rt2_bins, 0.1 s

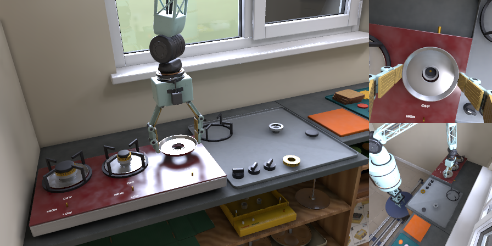R 503 -551 860, -1 0 -100, -100 1 1, 137. Base. Camera 749 416 1409, -25 -87 -43, -95 31 -7

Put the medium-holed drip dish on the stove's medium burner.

0 128 128 128 128 128 128 65 128 128 128
